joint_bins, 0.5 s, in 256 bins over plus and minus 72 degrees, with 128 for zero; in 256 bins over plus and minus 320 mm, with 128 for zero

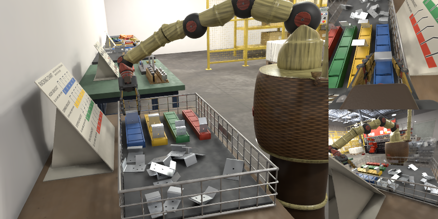R joints 9 71 28 20 36 90 -133, 756 50 96, -29 64 -71, 91 41 0, 55. Torso joints 291. Base. Camera 264 1210 500, 26 -91 -31, -97 -25 -6

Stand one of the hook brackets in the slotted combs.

128 129 127 128 128 128 128 128 128 128 128 128
